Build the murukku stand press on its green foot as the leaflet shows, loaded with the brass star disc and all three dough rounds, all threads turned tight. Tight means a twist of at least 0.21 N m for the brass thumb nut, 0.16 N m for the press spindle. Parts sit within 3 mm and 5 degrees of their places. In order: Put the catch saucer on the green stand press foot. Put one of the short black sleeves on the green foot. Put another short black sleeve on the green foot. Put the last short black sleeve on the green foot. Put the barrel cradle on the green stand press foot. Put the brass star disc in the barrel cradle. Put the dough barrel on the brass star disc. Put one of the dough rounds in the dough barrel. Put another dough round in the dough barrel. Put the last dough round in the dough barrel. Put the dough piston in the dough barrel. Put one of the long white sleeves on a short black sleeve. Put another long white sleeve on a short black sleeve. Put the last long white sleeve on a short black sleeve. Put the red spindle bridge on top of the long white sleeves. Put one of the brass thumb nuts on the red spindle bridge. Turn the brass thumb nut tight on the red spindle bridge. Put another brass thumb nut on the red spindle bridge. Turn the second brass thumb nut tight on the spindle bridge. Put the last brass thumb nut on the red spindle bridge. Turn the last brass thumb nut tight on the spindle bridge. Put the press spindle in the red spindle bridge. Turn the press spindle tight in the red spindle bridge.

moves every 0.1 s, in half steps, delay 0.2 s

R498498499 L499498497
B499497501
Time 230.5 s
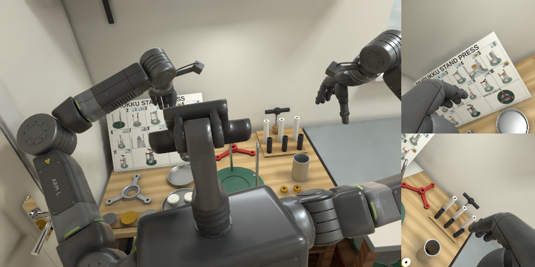C535 R577611417500600500477500597096t515488623i521606624m504606625r487607622l472604602e624613351 L461612434500600500523500403096t515512623i521394624m504394625r487393622l472396602e398587377

B496488505
B492476509
R508500496 B488464513
B485455517
B484449519
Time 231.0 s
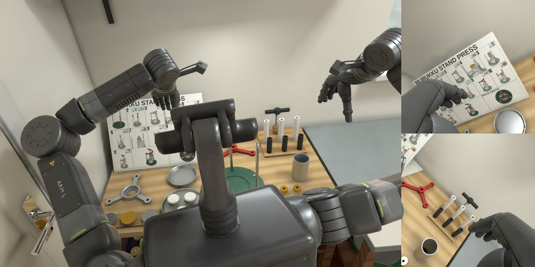C535 R586610419500600500474500597096t515488623i521606624m504606625r487607622l472604602e633613354 L469612432500600500526500403096t515512623i521394624m504394625r487393622l472396602e407587374

B483445521
B482443521
B483446520
B485452518
B487459516
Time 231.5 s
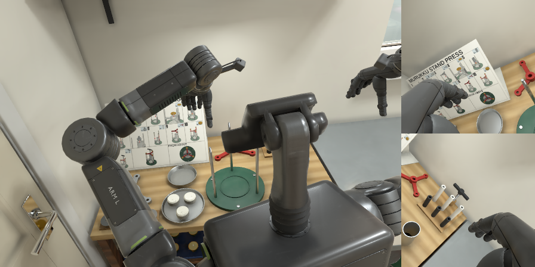C535 R608611423500600500467500595096t515488623i521606624m504606625r487607622l472604602e660613363 L491612428500600500533500405096t515512623i521394624m504394625r487393622l472396602e433587366

L490500499 B490469512
B494480508
B497492503
hold
hold
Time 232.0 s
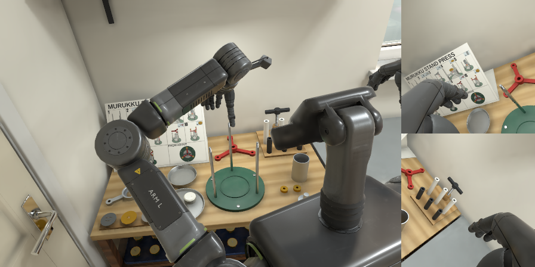C535 R619611427500600500464500593096t515488623i521606624m504606625r487607622l472604602e674613368 L502612427500600500536500407096t515512623i521394624m504394625r487393622l472396602e446587361

hold
hold
hold
hold
hold
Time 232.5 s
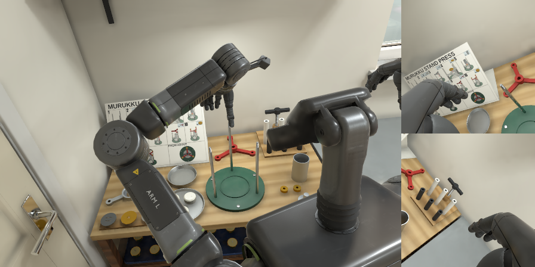C535 R618611427500600500464500593096t515488623i521606624m504606625r487607622l472604602e673613368 L501612427500600500536500407096t515512623i521394624m504394625r487393622l472396602e446587362

hold
hold
hold
Lt500501500i500498500
Lt500507497i500492496m500495498r500498499
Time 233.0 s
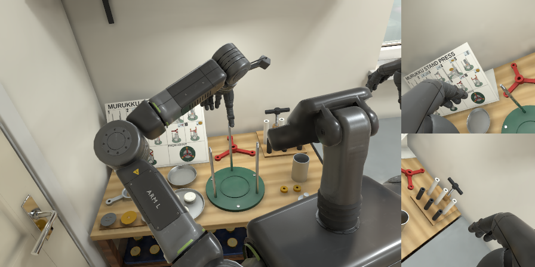C535 R618611427500600500464500593096t515488623i521606624m504606625r487607622l472604602e673613368 L501612427500600500536500407096t515512623i521394624m504394625r487393622l472396602e446587362

Lt498514492i500486492m500487492r500491495l499495497
Lt500519488i500481487m500484489r500488492l499491494
Lt500517488i500482486m500485489r500481486l498484486
Lt501510490i500489490l498484485
Li500494494m500492494r500490492
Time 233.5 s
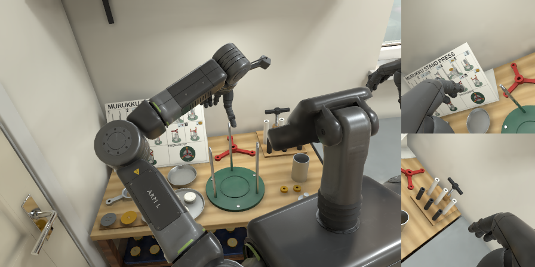C535 R618611427500600500464500593096t515488623i521606624m504606625r487607622l472604602e673613368 L501612427500600500536500407096t515534610i521374611m504375613r487376610l471384593e446587362

Lt500501498
Lm500497497l500497496
Lr500499499
Ri501500500r500492501l500499501
Ri502500500m501500500r500462496l502480507
Rm502500500r502438471l505448498
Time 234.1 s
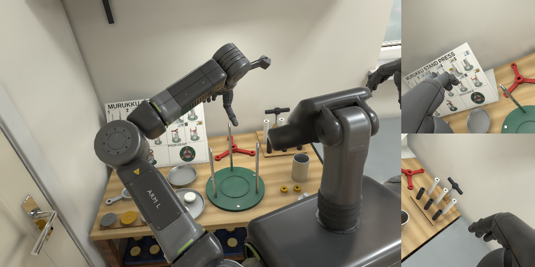C535 R618611427500600500464500593096t515488623i521606624m504606625r487605622l472604602e673613368 L501612427500600500536500407096t515536607i521370607m504369608r487369604l470376585e446587362

Rm502500500r502448450l507439471
Ri501500500r503476452l505461452
Rl502488465
Rl500500484
Rl500501495
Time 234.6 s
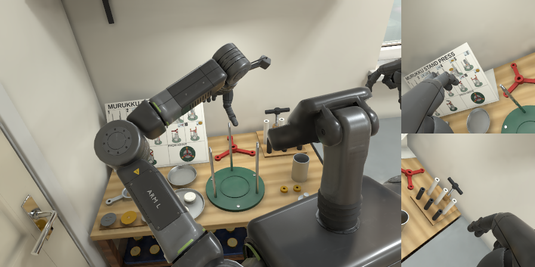C535 R618611427500600500464500593096t515488623i523605624m506606625r490540571l479538569e673613368 L501612427500600500536500407096t515536607i521370607m504369608r487369604l470376585e446587362

R498498499
R499504504499504502500
R500512515496514505500
R500522527496522507500e499518516
R500534540493532510500e495524528
